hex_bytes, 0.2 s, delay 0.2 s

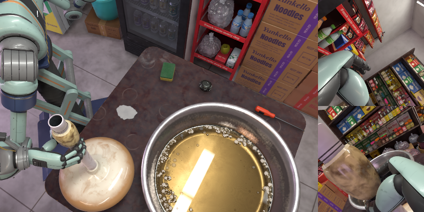R -251 741 272, 56 36 74, 80 1 -60, 17, tips 11 31 123, 20 60 123, 4 66 124, -12 71 122. L -71 690 933, 60 -6 -80, -80 4 -60, 96, tips 15 12 123, 21 -106 124, 4 -106 125, -13 -107 122. Camera 1151, 0 89 46, 100 1 0

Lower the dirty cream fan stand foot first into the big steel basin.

9CD87679E800800800FAF800800800800800800800800800800800800800800800800800800000800800800800800800800800800800800800
